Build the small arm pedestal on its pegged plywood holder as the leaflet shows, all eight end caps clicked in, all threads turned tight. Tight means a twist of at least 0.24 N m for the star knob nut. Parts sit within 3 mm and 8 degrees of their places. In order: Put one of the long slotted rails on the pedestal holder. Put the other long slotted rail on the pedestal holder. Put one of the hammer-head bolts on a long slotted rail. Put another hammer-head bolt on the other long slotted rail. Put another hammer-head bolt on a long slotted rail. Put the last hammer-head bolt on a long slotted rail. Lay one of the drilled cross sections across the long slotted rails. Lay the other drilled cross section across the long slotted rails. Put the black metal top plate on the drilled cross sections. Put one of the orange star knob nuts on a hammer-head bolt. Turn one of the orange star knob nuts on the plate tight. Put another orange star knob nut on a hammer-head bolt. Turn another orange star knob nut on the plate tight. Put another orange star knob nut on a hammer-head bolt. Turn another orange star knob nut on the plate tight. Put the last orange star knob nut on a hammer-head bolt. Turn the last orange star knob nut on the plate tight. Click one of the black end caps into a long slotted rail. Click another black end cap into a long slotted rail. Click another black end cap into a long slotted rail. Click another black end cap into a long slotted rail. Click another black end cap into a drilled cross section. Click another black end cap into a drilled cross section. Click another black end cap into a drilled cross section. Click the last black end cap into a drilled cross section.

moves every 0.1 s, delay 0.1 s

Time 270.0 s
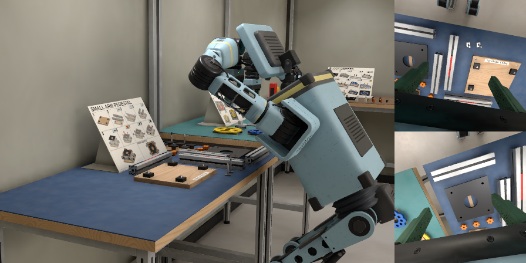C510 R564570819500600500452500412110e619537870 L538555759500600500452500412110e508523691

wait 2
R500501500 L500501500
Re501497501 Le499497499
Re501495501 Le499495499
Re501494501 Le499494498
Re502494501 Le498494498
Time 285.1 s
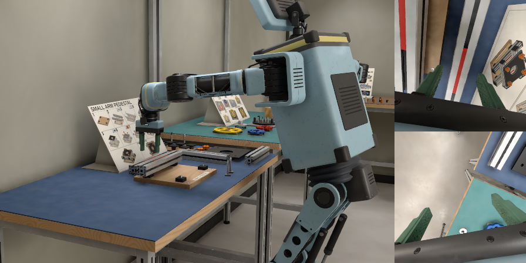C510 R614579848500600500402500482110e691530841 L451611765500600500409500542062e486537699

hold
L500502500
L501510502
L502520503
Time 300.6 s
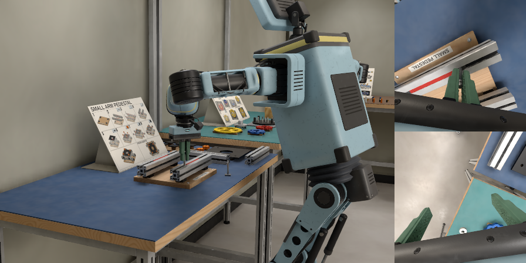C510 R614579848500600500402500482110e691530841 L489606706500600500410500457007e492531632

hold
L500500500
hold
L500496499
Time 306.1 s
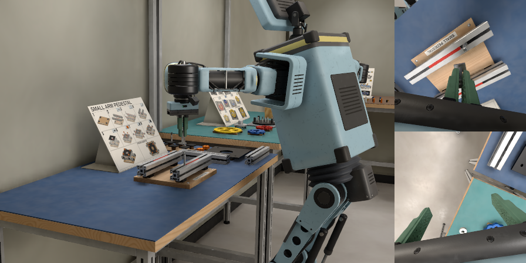C510 R614579848500600500402500482110e691530841 L481583711500600501409500459007e492525633

L446507473500478501500e506500490
L447519475499479501500e502501497
L453532480499482501500
L460544485500485501500
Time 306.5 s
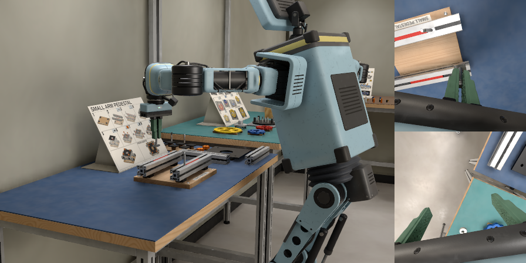C510 R614579848500600500402500482110e691529841 L458587699500600500427501432007e493526632

L470547491500491501500
L480541496500496501500
L490524499
hold
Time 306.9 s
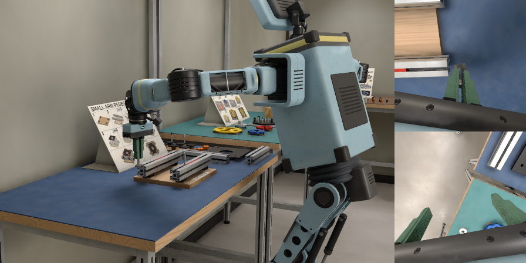C510 R614579848500600500402500482110e691530841 L446605695500600500436500423007e491531636

L501501501
hold
hold
hold
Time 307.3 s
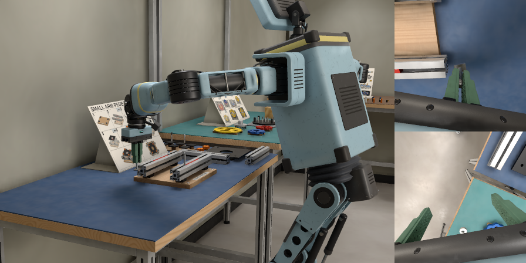C510 R614579848500600500402500482110e691530841 L446606696500600500436500423007e491531636

L502500503
L503500506500499500500
L503499507
L503499507
L503500506
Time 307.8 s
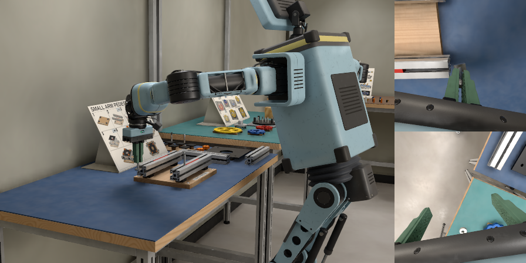C510 R614579848500600500402500482110e691530841 L447606698500600500437500423007e490531637

L502500504
L501500503
L501500502
L502500501
